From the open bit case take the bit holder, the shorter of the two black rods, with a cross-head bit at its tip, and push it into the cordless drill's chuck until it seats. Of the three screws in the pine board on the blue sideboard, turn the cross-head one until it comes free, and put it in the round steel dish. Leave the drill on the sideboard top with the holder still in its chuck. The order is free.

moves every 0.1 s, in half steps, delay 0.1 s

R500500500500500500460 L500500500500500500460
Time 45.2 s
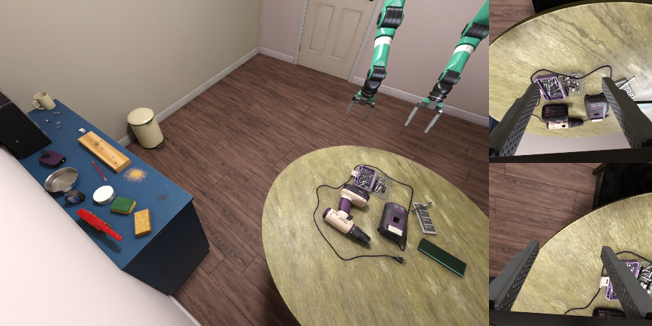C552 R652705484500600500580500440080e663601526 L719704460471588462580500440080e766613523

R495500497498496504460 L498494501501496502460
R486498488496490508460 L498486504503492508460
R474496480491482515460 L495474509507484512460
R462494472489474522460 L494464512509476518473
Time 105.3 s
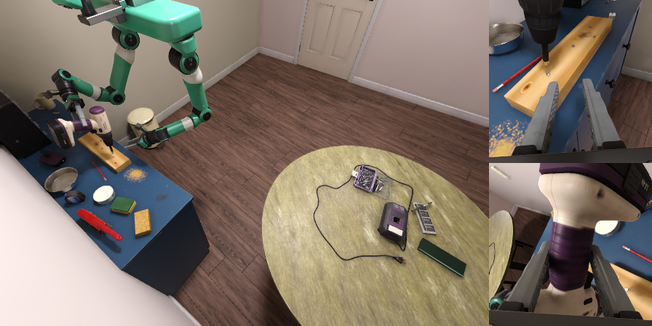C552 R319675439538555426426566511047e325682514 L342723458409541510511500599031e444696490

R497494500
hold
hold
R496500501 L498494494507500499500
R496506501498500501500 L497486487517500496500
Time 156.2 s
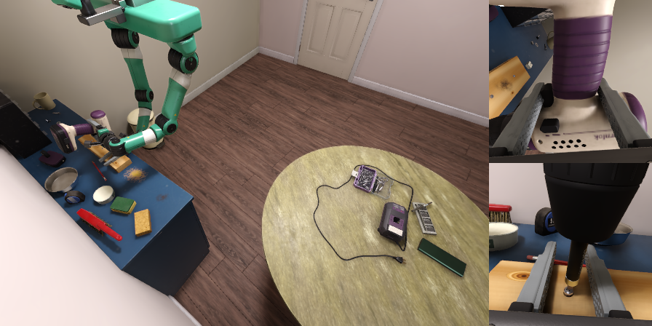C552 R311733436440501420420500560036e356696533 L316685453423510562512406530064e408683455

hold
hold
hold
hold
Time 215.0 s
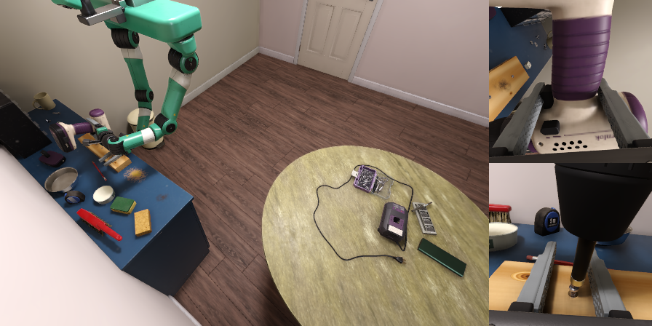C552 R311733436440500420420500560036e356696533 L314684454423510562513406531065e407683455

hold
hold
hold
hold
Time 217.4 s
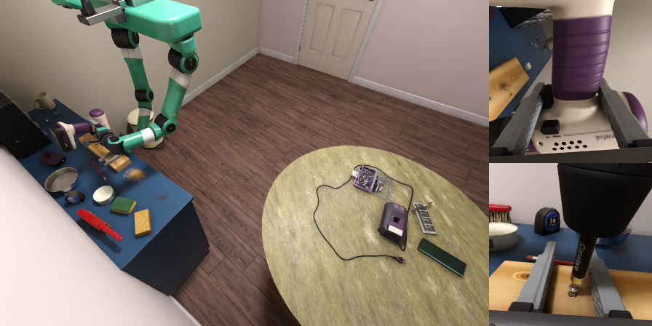C552 R311733436440500420420500560036e356696533 L314684454422510562513406531064e407683455

hold
hold
hold
hold
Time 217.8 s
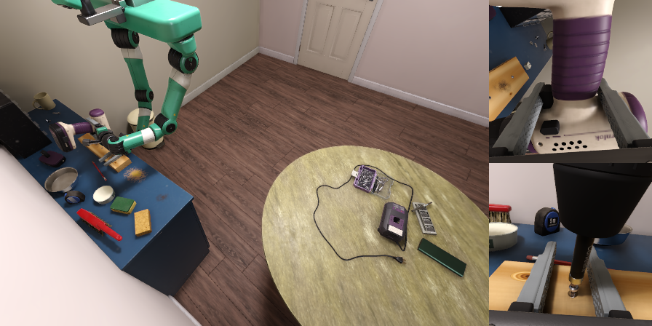C552 R311733436440500420420500560036e356696533 L314684454423510563513406530065e407683455

hold
hold
hold
hold
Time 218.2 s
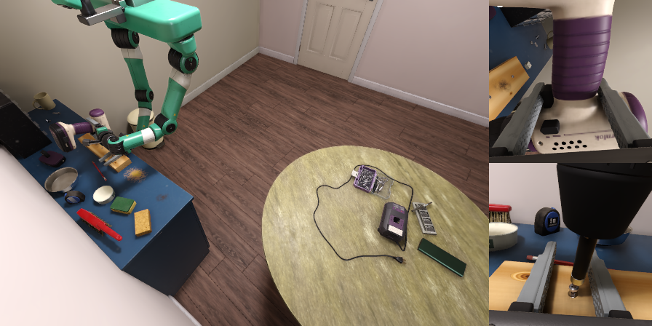C552 R311733436440501420420500560036e356696533 L315684454423510562512406531065e407683455

hold
hold
hold
hold
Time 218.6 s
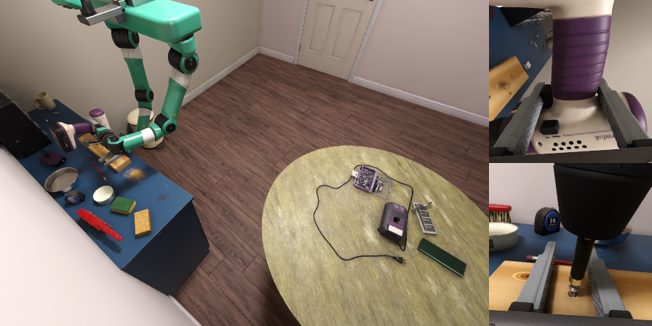C552 R311733436440501420420500560036e356696533 L314684454422510562513406531065e407683455

hold
hold
L507532502495498494500
hold
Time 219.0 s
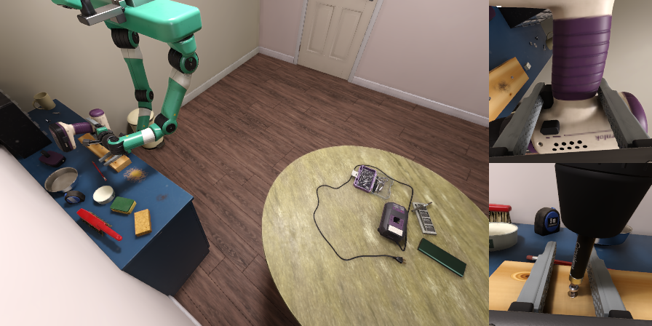C552 R311733436440501420420500560036e356696533 L314684454422509562513406530065e407683455

hold
L505532503
hold
hold
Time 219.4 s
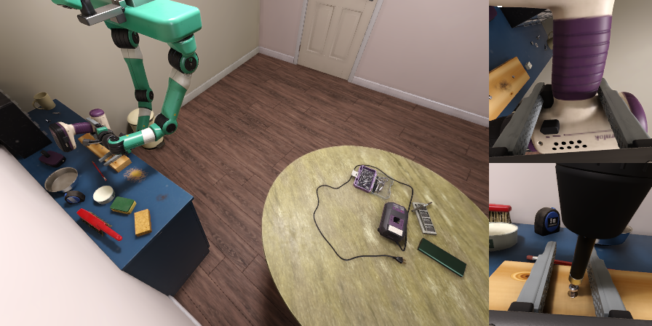C552 R311733436440501420420500560036e356696533 L315684454422510562512406531064e407684455

hold
hold
hold
hold
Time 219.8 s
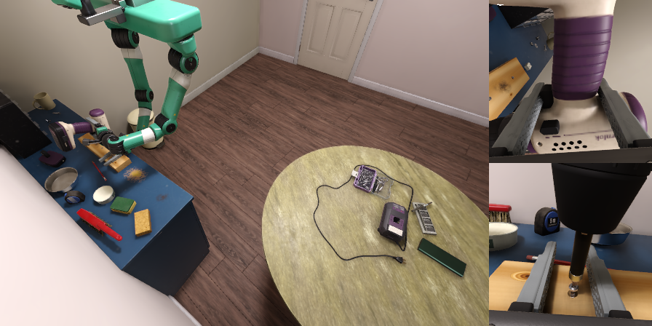C552 R311733436440501420420500560036e356696533 L315684454423510562513406531065e407683455

hold
hold
hold
hold
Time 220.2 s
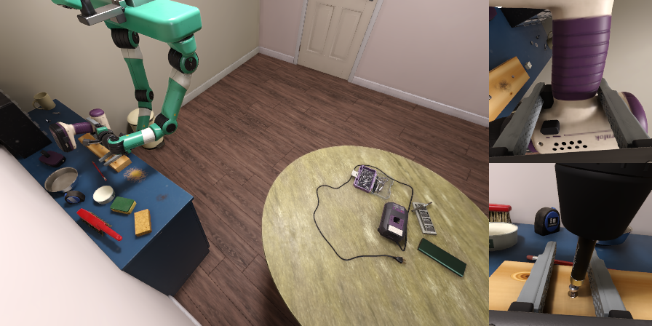C552 R311733436440501420420500560036e356696533 L314684454422510562512406531065e407684455

hold
hold
hold
hold
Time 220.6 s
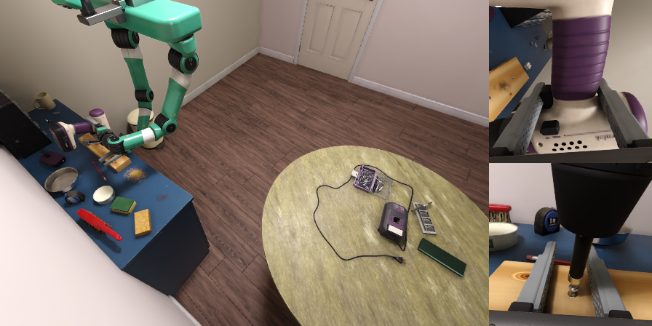C552 R311733436440501420420500560036e356696533 L314684454422510562513406531064e407683455

hold
hold
hold
hold
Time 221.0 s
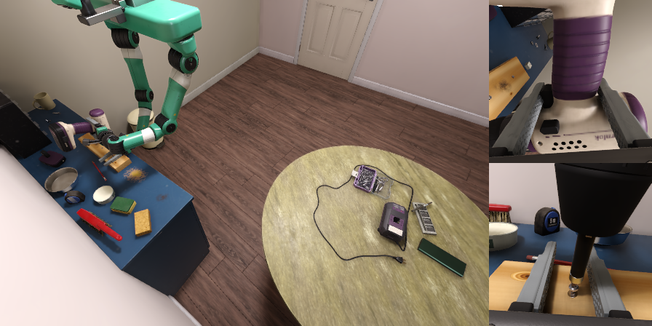C552 R311733436440501420420500560036e356696533 L315684454422510562512406531064e407683455

hold
hold
hold
hold
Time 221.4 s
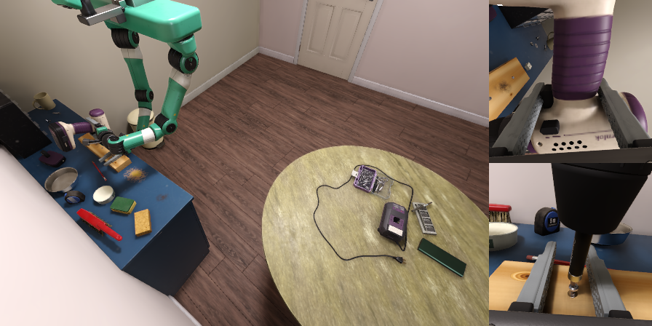C552 R311733436440501420420500560036e356696533 L315684454423510562512406531064e407683455

hold
hold
hold
hold
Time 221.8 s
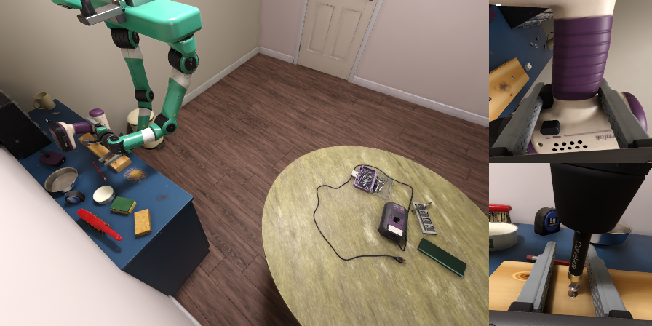C552 R311733436440500420420500560036e356696533 L314684454422510562513406531064e407683455

hold
hold
L508532501
hold
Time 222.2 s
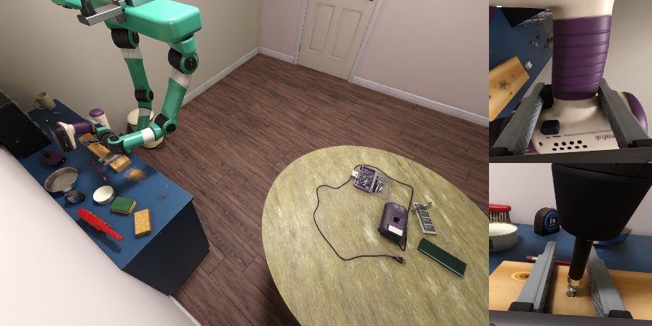C552 R311733436440500420420500560036e356696533 L314684454422510562512406531065e407683455

L508532501495500494500
hold
L507530502
hold
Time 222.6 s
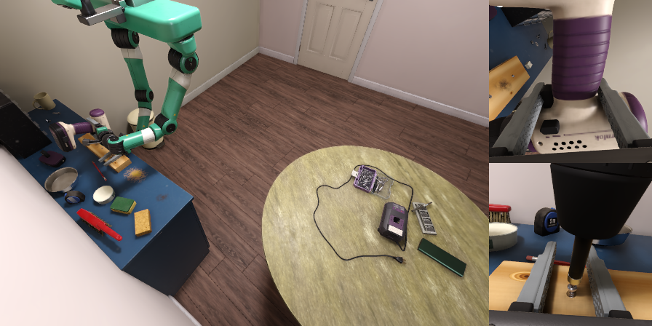C552 R311733436440500420420500560036e356696532 L315684454423511563513406531065e407683455

hold
L507532502
hold
hold
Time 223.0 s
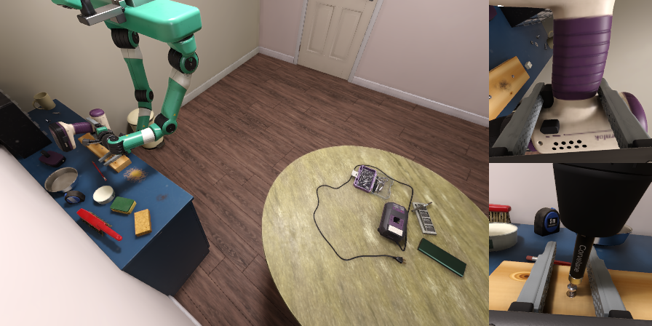C552 R311733436440500420420500560036e356696532 L315684454423511563512406531065e407683455

hold
hold
L507530502496498495500
hold
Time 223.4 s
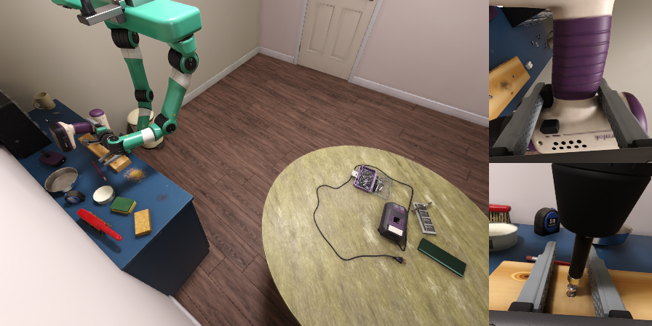C552 R311733436440500420420500560036e356696532 L315684454423511563512406532064e407683455

hold
hold
hold
hold
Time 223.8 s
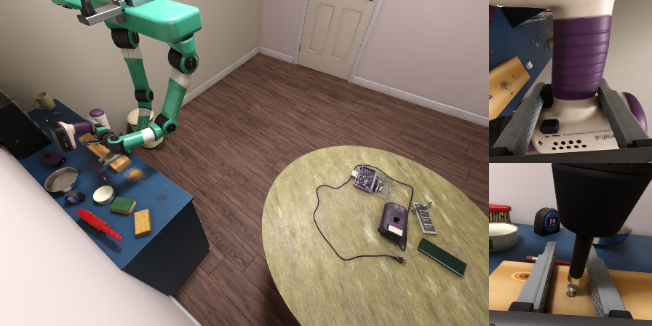C552 R311733436440500420420500560036e356696532 L315684454423511562512406532064e407684455

hold
hold
hold
hold
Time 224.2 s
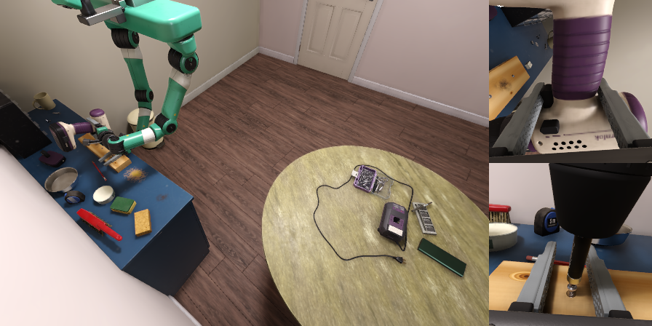C552 R311733436440500420420500560036e356696532 L315684454423511562512406531064e407684455

hold
hold
hold
hold
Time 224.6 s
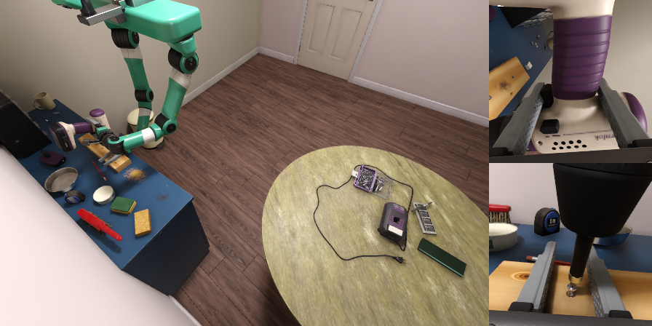C552 R311733436440500420420500560036e356696532 L315684454423511562512406531064e407684455

hold
hold
hold
hold
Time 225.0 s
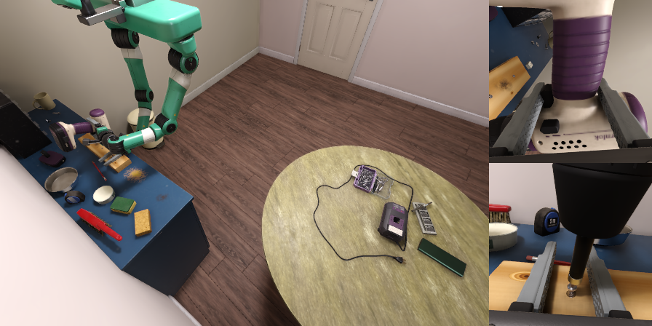C552 R311733436440500420420500560036e356696532 L315684454423511562512406532064e407684455

hold
hold
hold
hold
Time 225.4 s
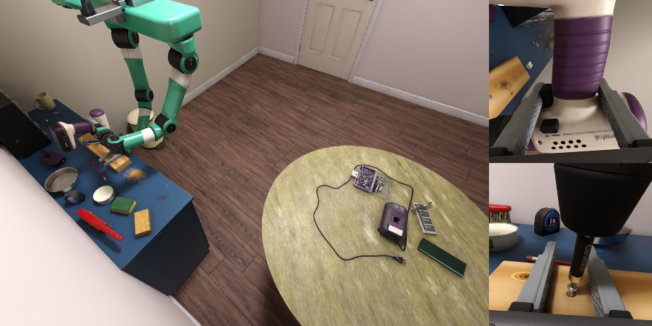C552 R311733436440500420420500560036e356696533 L315684454423512562511406532064e407684455

hold
hold
hold
hold
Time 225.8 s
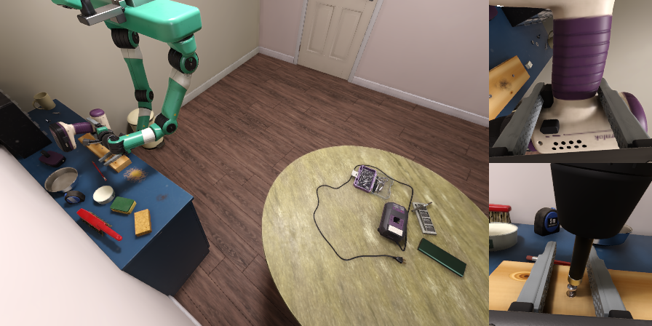C552 R311733436440500420420500560036e356696533 L315684454423511562512406531065e407684455

hold
hold
hold
hold
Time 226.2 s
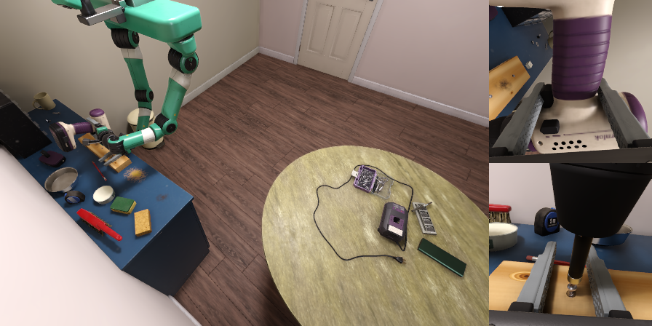C552 R311733436440500420420500560036e356696533 L315684454423511562512406532064e407683455

hold
hold
hold
hold
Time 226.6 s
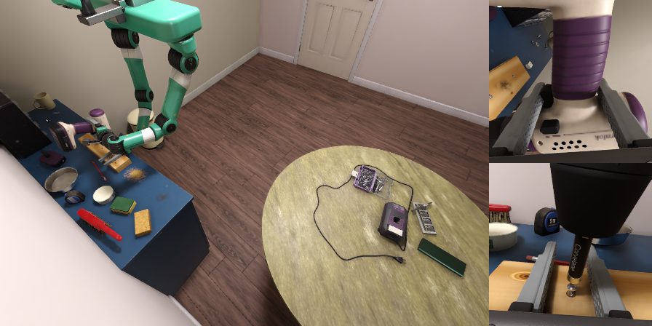C552 R311733436440500420420500560036e356696532 L315684454423511562512406532065e407684455

hold
hold
hold
hold
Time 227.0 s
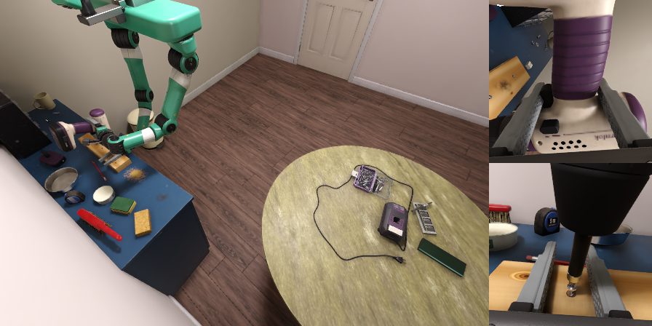C552 R311733436440500420420500560036e356696532 L315684454423511562512406532065e407684455

hold
hold
hold
hold
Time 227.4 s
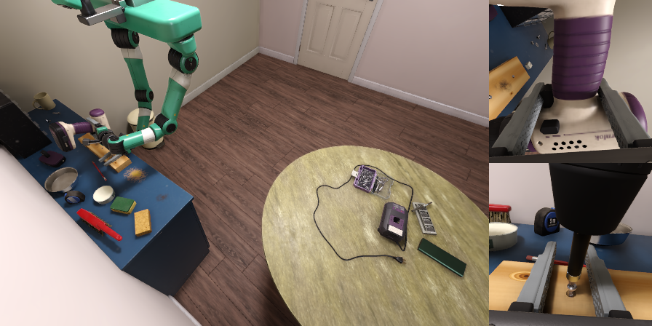C552 R311733436440500420420500560036e356696532 L315684454423511562512406532064e407683455

hold
hold
hold
hold
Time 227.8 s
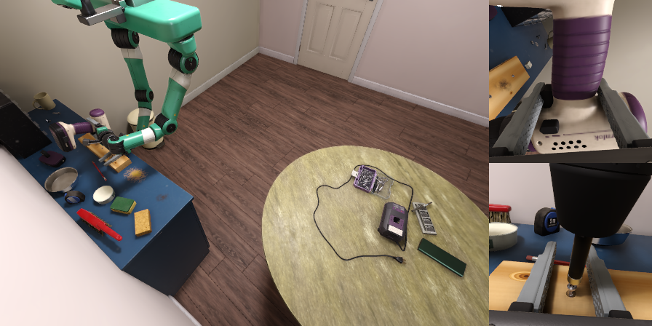C552 R311733436440500420420500560036e356696533 L315684454423511562512406531064e407684455

hold
hold
hold
hold
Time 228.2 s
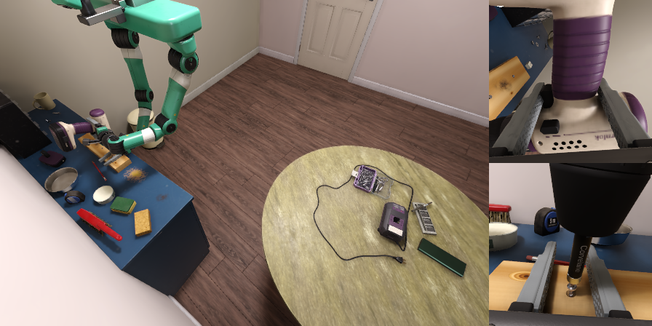C552 R311733436440500420420500560036e356696533 L315684454423511562512406531065e407684455

hold
hold
hold
hold
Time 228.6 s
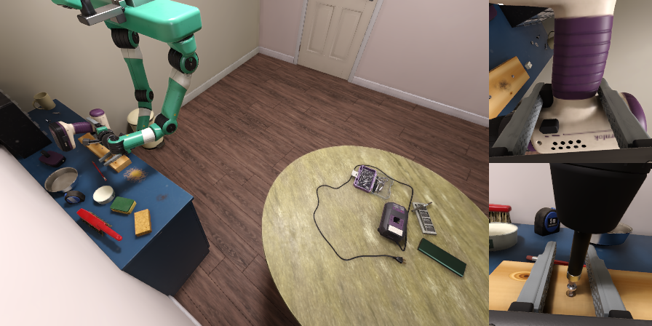C552 R311733436440500420420500560036e356696533 L315684454423511562512406531065e407683455

hold
hold
hold
hold
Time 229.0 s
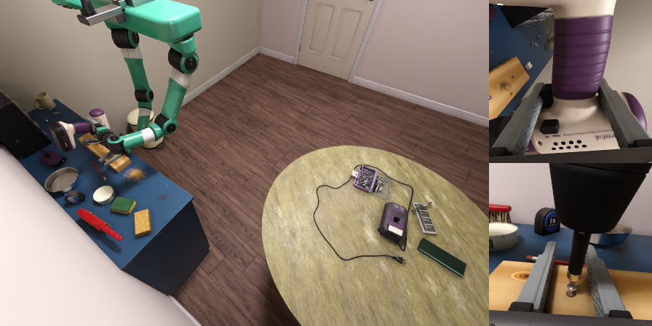C552 R311733436440500420420500560036e356696533 L315684454422511562512406531064e407684455

L504532502
hold
hold
hold
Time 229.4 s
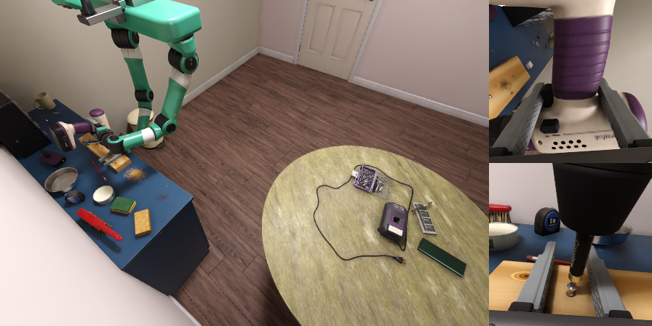C552 R311733436440500420420500560036e356696533 L315684454423512562511406532065e407683455

hold
hold
hold
hold
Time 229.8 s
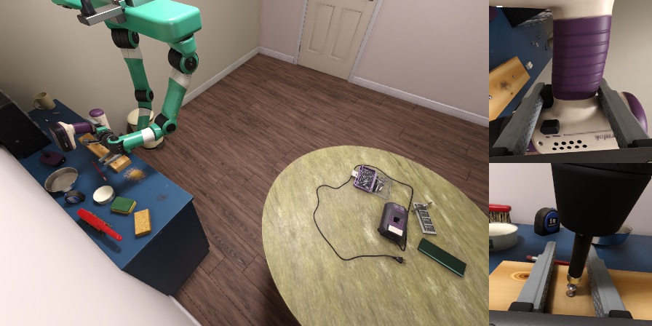C552 R311733436440500420420500560036e356696533 L315684454423511562512406532064e407683455

hold
hold
hold
hold
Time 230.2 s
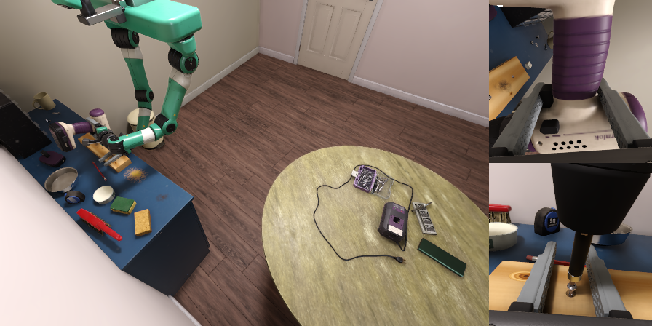C552 R311733436440500420420500560036e356696533 L315684454423511562512406531064e407683455

hold
hold
hold
hold
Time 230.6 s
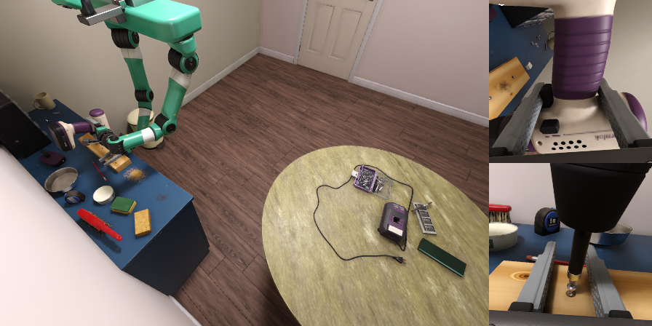C552 R311733436440500420420500560036e356696533 L315684454423511562512406531065e407683455

hold
hold
hold
hold
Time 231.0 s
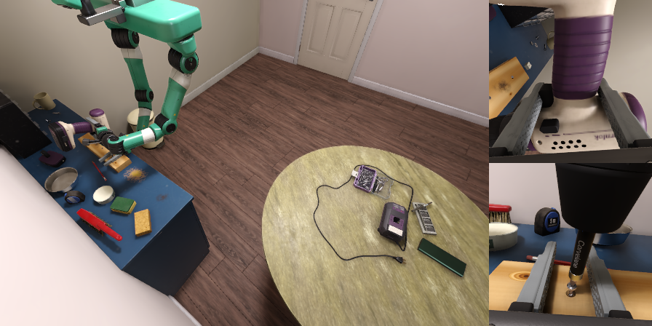C552 R311733436440500420420500560036e356696533 L315684454423511562512406531064e407683455

hold
hold
hold
L507532502
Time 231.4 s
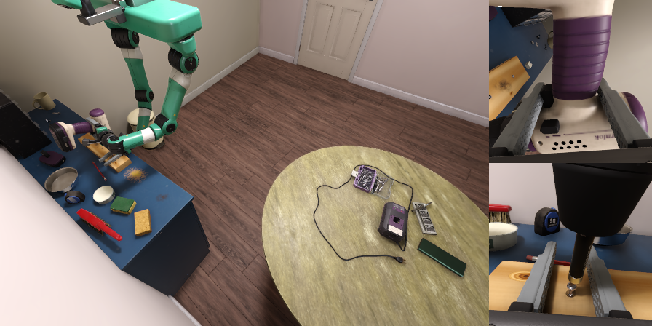C552 R311733436440500420420500560036e356696533 L315684454423511562512406531064e407683455

hold
hold
hold
hold
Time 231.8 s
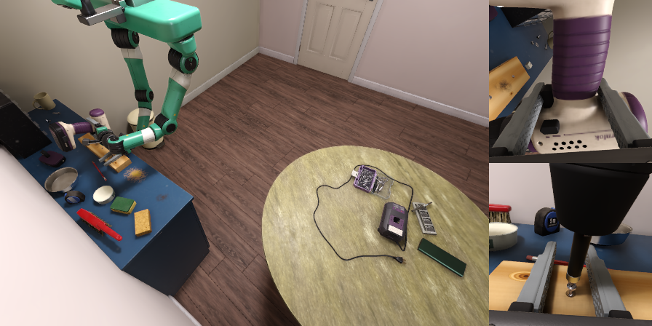C552 R311733436440500420420500560036e356696533 L315684454423511562512406531065e407683455

hold
hold
hold
hold
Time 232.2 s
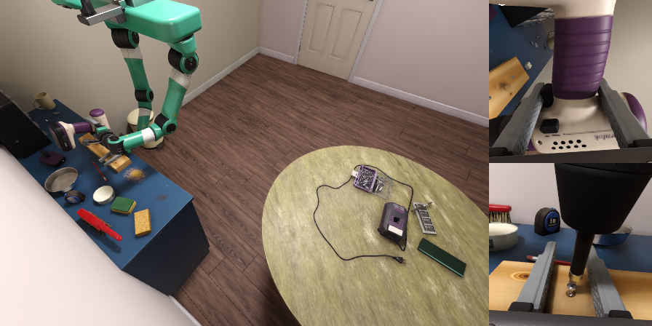C552 R311733436440500420420500560036e356696533 L315684454423511563512406531065e407683455

hold
hold
hold
hold
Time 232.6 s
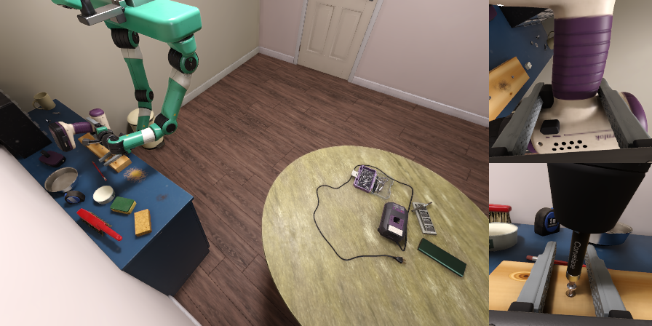C552 R311733436440500420420500560036e356696533 L315684454423511562512406532064e407683455

hold
hold
hold
hold
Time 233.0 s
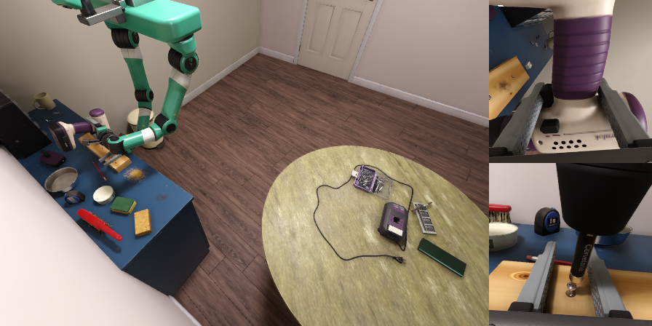C552 R311733436440500420420500560036e356696533 L315684454423511562512406531065e407683455

hold
hold
hold
hold
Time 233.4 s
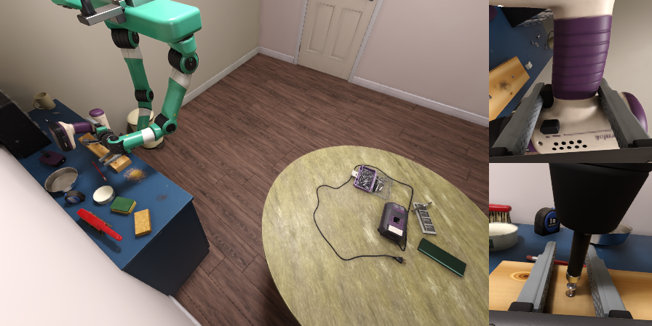C552 R311733436440500420420500560036e356696533 L315684454423511562512406531065e407683455

hold
hold
hold
L508532501
